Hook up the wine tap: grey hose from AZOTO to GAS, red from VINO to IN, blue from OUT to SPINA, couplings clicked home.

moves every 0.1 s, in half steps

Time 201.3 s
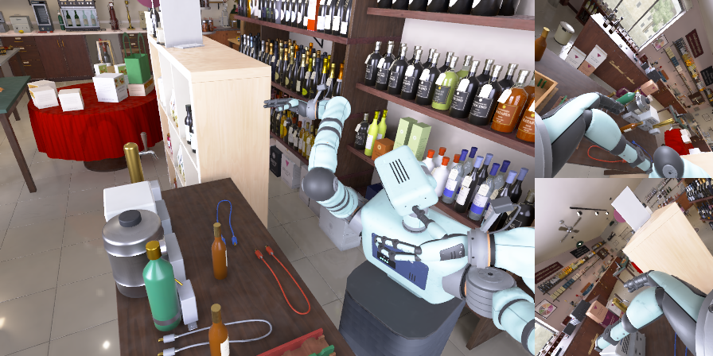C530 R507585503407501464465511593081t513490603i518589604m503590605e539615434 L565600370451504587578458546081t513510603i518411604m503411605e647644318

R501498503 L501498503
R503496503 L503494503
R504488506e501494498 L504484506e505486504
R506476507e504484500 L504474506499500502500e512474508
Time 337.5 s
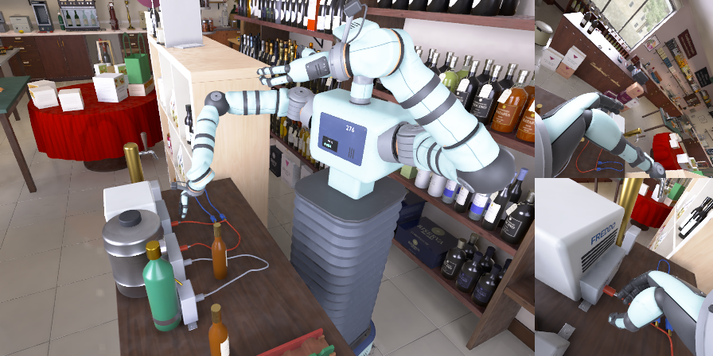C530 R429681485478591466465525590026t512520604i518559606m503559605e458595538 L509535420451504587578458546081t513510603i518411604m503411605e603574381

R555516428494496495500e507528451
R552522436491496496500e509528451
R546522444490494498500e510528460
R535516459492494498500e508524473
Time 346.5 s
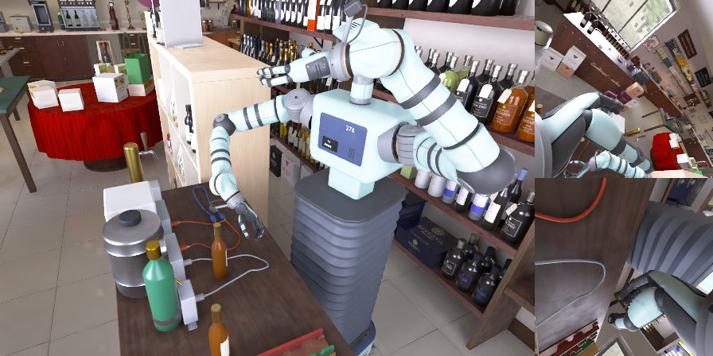C530 R493679456517538409584543533026t512520605i518558606m503558605e462620552 L509535419451504587578458546081t513510603i518411604m503411605e603574381

R525442465485582407500e535570558
R490452478494584407500e542568561
R465470495503584409500e546562563
R452490513511584410500e550556563
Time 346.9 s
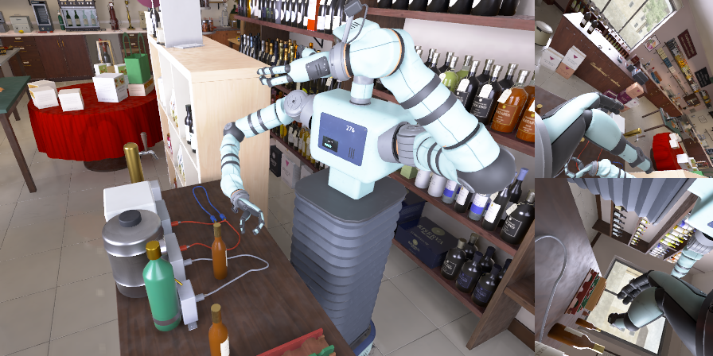C530 R488671452481538410593477471026t512520605i518558606m503558605e470634565 L509536419451504587578458546081t513510603i518411604m503411605e603574380

R446512530516580413500e554550565
R450530547522572415500
R462544558526564420500
R477550564526556424500
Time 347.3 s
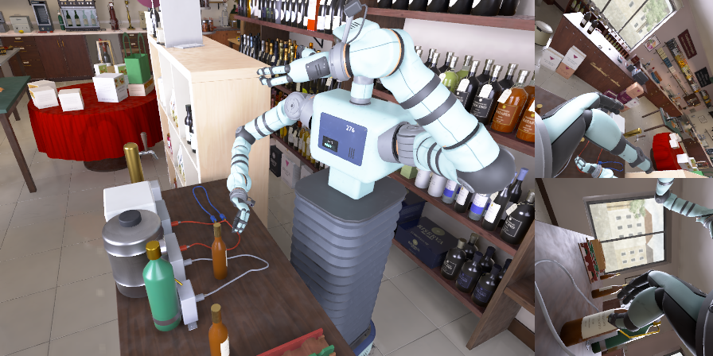C530 R478680463473569433537443426026t512520605i518558606m503558605e481642578 L509535420451504587578458546081t513510603i518411604m503411605e603574380

R490550566526546428500e548520549
R501546564525538437500
R513538559522530447500e541512536
R517530550519524454500e535508529
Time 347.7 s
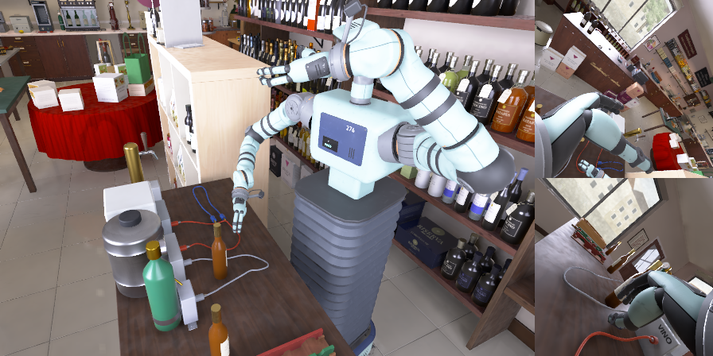C530 R480691478495588453489452413026t512520605i518558606m503558605e491645588 L509535420451504587578458546081t513510603i518411604m503411605e603574381

R519522540515518463500e525504522
R515514529512512475500e519502516
R509508518507506485500
R506500507503502495500
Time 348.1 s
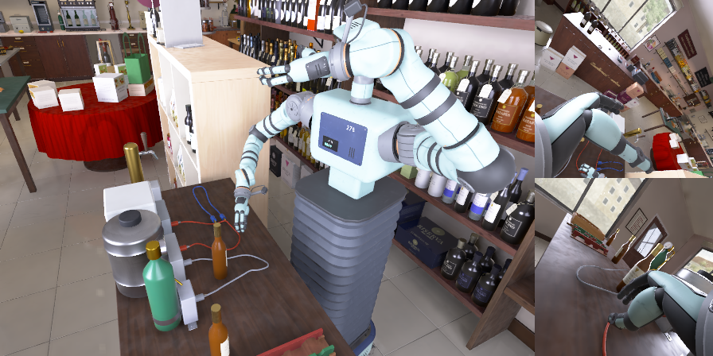C530 R483694483507591459475462411026t512520605i518558606m503558605e495645592 L509535420451504587578458546081t513510603i518411604m503411605e603574380

hold
R502498501
hold
R502496501
R491486500500506500500
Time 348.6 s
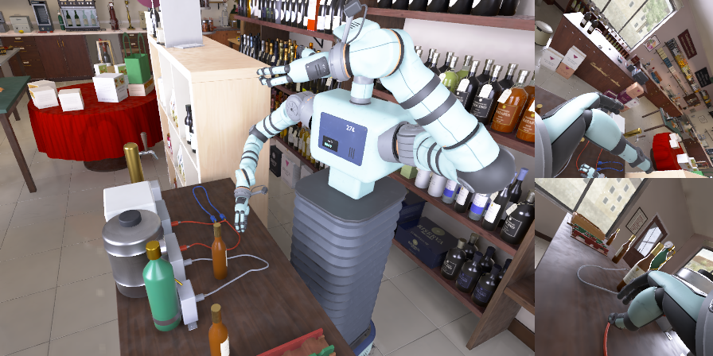C530 R482694483507591459474462411026t512520605i518558606m503558605e495645592 L509535419451504587578458546081t513510603i518411604m503411605e603574380

R478470501500512500500
R462454502500522500500
R444442507503530499500
R437450526503534497500
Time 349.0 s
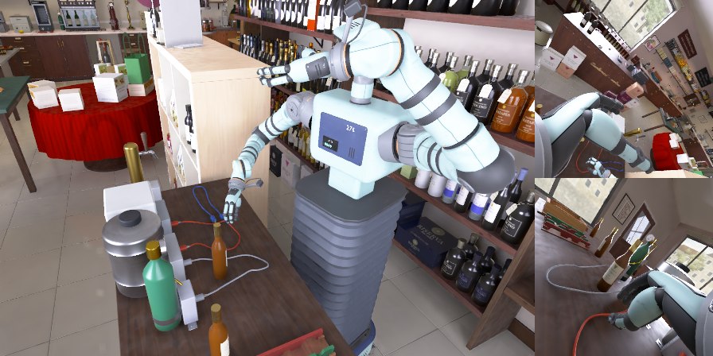C530 R474685484501592460460463416026t512520605i518558606m503558605e498647593 L509535420451504587578458546081t513510603i518411604m503411605e603574380

R437466550503536495500
R440478572503536493500
R444484584503536493500
R445486587502536492500
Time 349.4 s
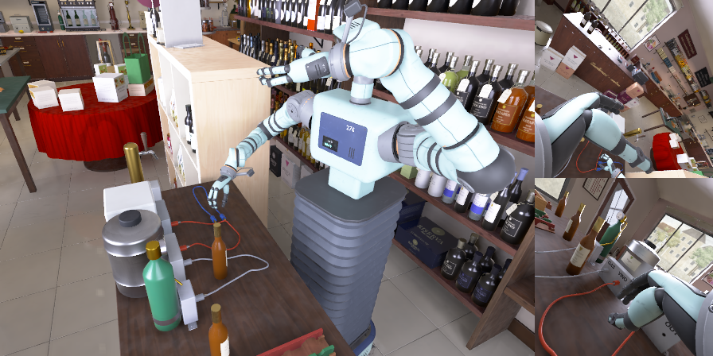C530 R458679501495593463434469431026t512520605i518558606m503558605e503644600 L509535420451504587578458546081t513510603i518411604m503411605e603574380

R445488587502536490500
R450508585501534487500
R458532582501532483500
R469558567503530479500
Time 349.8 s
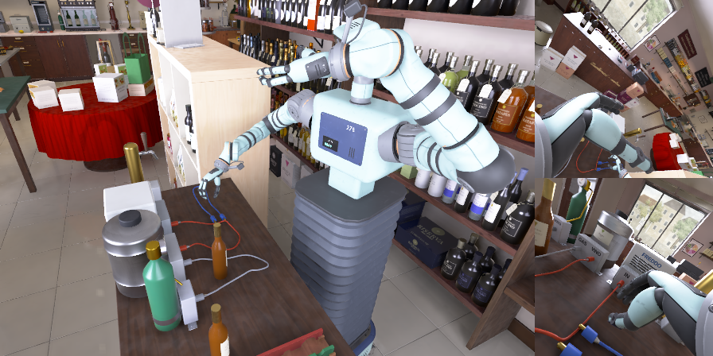C530 R448682517496593464418477448026t512520605i518558606m503558605e509639607 L509536420451504587578458546081t513510603i518411604m503411605e603574380

R483576547503526479500
R494572522502518481500
R502552501502512486500
R505528494503508493500
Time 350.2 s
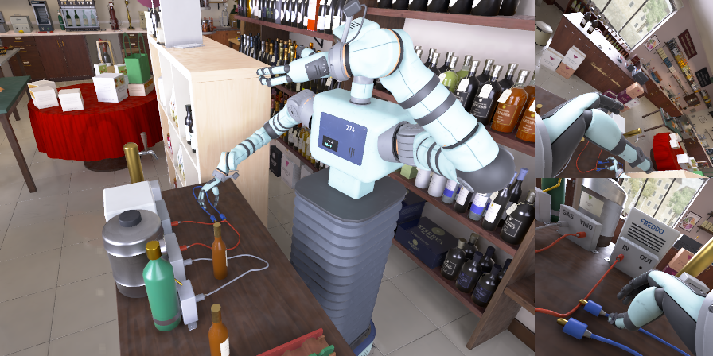C530 R446698523505594466408491461026t512520605i518558606m503558605e511644604 L508536420451504587578458546081t513510603i518411604m503411605e603574380

R503508497
R502498501500500500500
hold
hold
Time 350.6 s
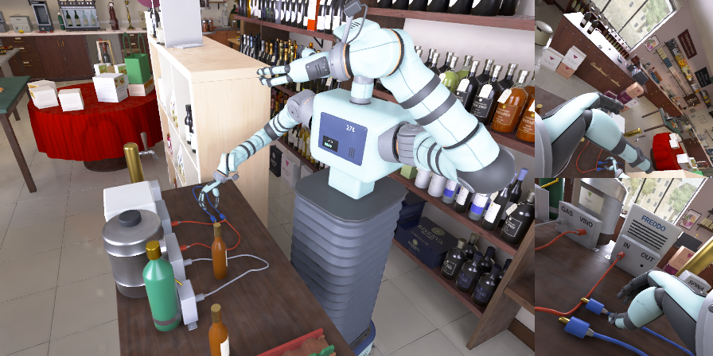C530 R446699523505594466408491462026t512520605i518558606m503558605e511646603 L509535420451504587578458546081t513510603i518411604m503411605e603574380

R503504493
R506514483502498501500
R507520479
R507522481
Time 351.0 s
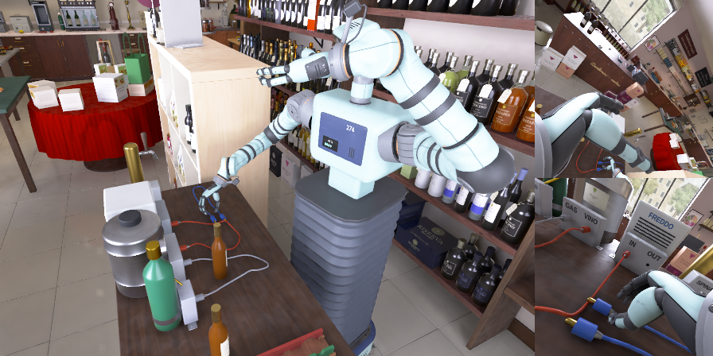C530 R447703519506594467408492461026t512520605i518558606m503558605e511649600 L508536419451504587578458546081t513510603i518411604m503411605e603574380

R508520484
R509518486t500501500i500497500m500499500
R506512492t500505500i500493500m500495500
R503504499
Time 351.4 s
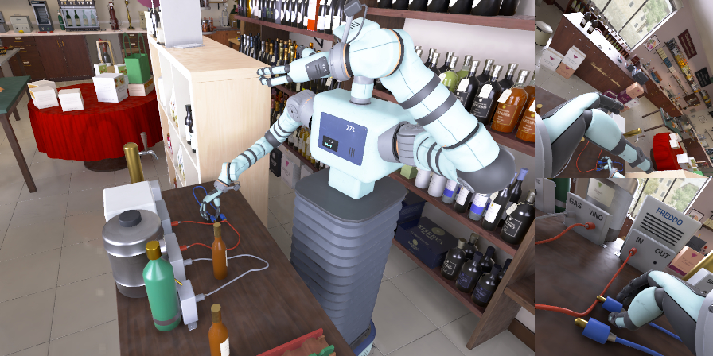C530 R448707517506594467408491461021t513522605i518554606m503556605e512652597 L509535420451504587578458546081t513510603i518411604m503411605e603574380

R502500501t500505500i500493500m500495500
Rt500505500i500493500m500495500
Rt500500499i500498499m500495500
Rm500495500
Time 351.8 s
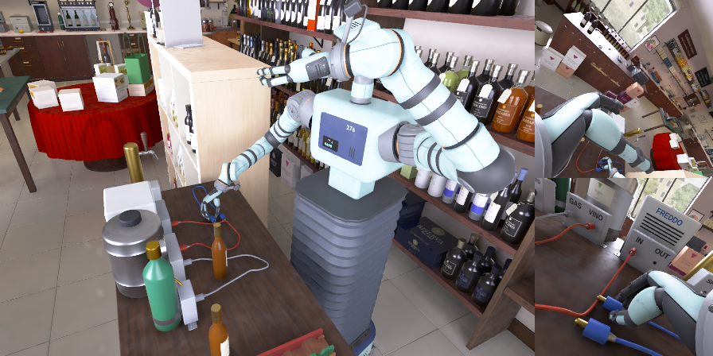C530 R448706517505594467408491461015t513523605i518551606m503551605e512652597 L509536419451504587578458546081t513510603i518411604m503411605e603574380

Rm500495500
Rm500495500
R504500502501500498500t500500501m500495500
hold
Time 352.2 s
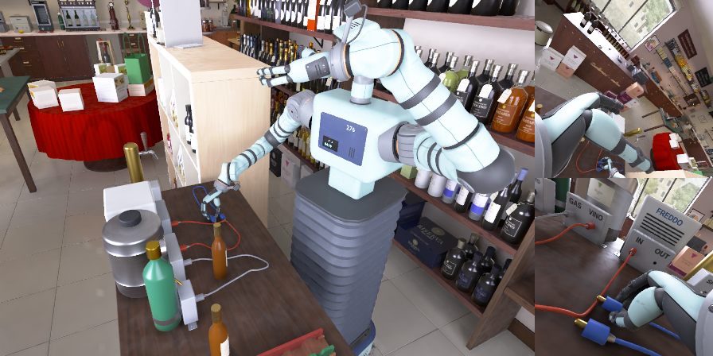C530 R448706517506594467408492461014t512522604i518551605m503547606e512652597 L509536419451504587578458546081t513510603i518411604m503411605e603574380

Rt501506499i500497499m500499499
Rt501512497i500494498m500497498
R504498502t501516495i499491497m500496497
R503488503500504500500t501514496
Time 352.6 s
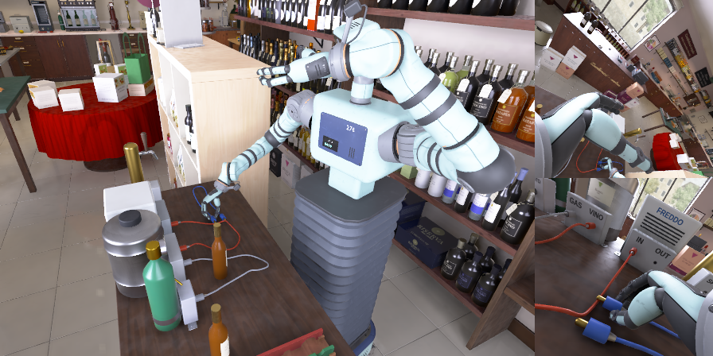C530 R448706517506594467408492461011t513525604i518550605m503547605e512652597 L509536419451504587578458546081t513510603i518411604m503411605e603574380

R501478507499512502500t501512497m501495498
R500480515499522506500t501509498i500493498m501496499
R496488522501530507500
R489490524501534507500t501510497
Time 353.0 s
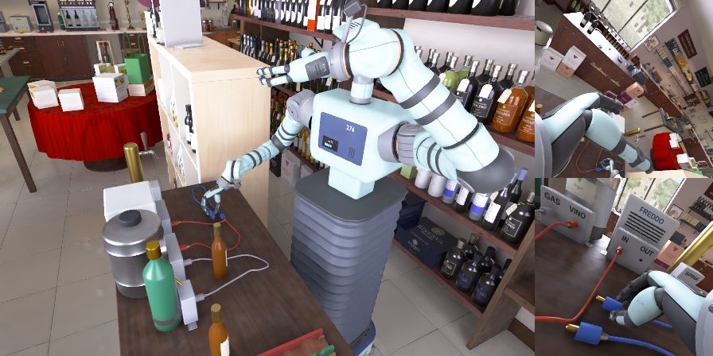C530 R447703520498594467404489475011t513524604i518549605m504546605e520657595 L509535420451504587578458546081t513510603i518411604m503411605e603574380

R480488524498536508500t501512496i499492497
R471486524499536506500t501514496i499491497m500495498
R466484526502536505500
R461484526501536507500t501514496
